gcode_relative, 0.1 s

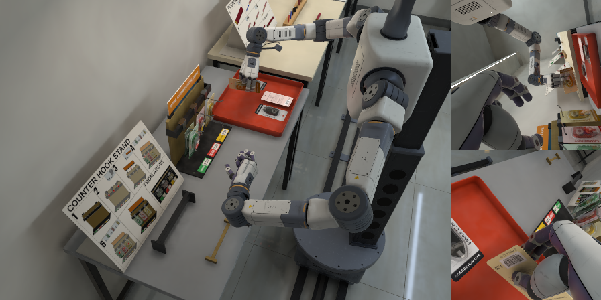R 509 -228 131, 12 -5 -99, -3 100 -5, 12, tips 18 32 124, 24 60 125, 6 58 124, -10 43 56, -22 42 51. L 481 299 218, 60 -76 -23, 70 65 -31, 49, tips 15 -15 124, 24 -79 125, 6 -80 125, -10 -40 66, -22 -39 60. Base. Camera 343 1162 1182, 14 -68 -72, -98 -19 0

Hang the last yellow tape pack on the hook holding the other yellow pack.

T1 G91 G1 X-9.8 Y17.8 Z6.3 A3.6 B-2.6 C4.5 S0.4
T1 M100 (thumb) -0.5 -1.0 0.0
T2 G91 G1 X-6.5 Y-28.1 Z-0.3 A-1.0 B2.7 C0.7 S49.5
